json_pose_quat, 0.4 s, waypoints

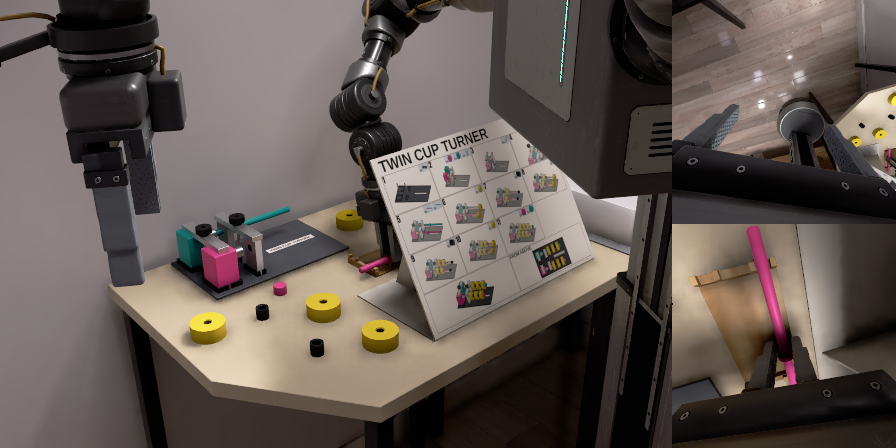R 238 -386 26, -10 16 -98, -51 84 19, 21. L 561 332 439, 0 0 -100, 0 -100 0, 110. Camera 466 846 668, -9 -90 -42, -99 12 -4
{"right": {"position": [0.238, -0.386, 0.026], "rotation": [0.027, 0.267, -0.959, -0.091], "gripper": 0.021}, "left": {"position": [0.561, 0.332, 0.439], "rotation": [0.000, 1.000, 0.000, 0.000], "gripper": 0.110}}

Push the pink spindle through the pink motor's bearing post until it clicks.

{"right": {"position": [0.237, -0.385, 0.022], "rotation": [0.026, 0.267, -0.959, -0.091]}, "left": {"position": [0.560, 0.333, 0.439]}}
